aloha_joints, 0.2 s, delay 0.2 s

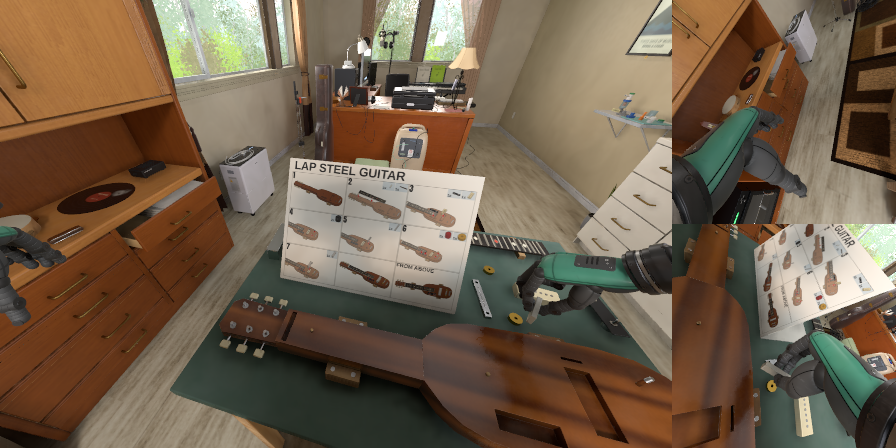R joints 79 107 -80 122 114 -49 -40, 383 -367 919, 1 0 -100, 71 70 1, 3, tips 15 37 124, 24 54 125, 6 55 125, -10 42 56, -22 42 51. L joints 113 116 -90 135 68 -78 48, 364 452 1008, 1 -1 -100, -88 -47 0, 96, tips 15 12 123, 21 -106 124, 4 -106 125, -13 -107 122, -28 -104 102. Torso joints 228. Base. Head 0 30. Camera 154 0 1290, 78 0 -62, 0 -100 0
[1.975, 2.016, -1.565, 2.353, 1.191, -1.369, 0.831, 1.00, 0.015, 0.012, 0.123, 0.021, -0.106, 0.124, 0.004, -0.106, 0.125, -0.013, -0.107, 0.122, -0.028, -0.104, 0.102, 1.387, 1.870, -1.394, 2.128, 1.981, -0.855, -0.694, 0.03, 0.015, 0.037, 0.124, 0.024, 0.054, 0.125, 0.006, 0.055, 0.125, -0.010, 0.042, 0.056, -0.022, 0.042, 0.051, 0.228, 0.000, 0.000, 0.000, 0.000, 0.524]

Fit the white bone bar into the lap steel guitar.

[1.975, 2.027, -1.568, 2.347, 1.194, -1.360, 0.818, 1.00, 0.015, 0.012, 0.123, 0.021, -0.106, 0.124, 0.004, -0.106, 0.125, -0.013, -0.107, 0.122, -0.028, -0.104, 0.102, 1.387, 1.872, -1.388, 2.142, 1.971, -0.854, -0.677, 0.00, 0.018, 0.055, 0.118, 0.022, 0.046, 0.122, 0.006, 0.046, 0.121, -0.011, 0.043, 0.055, -0.021, 0.041, 0.051, 0.228, -0.003, 0.007, 0.018, -0.001, 0.524]
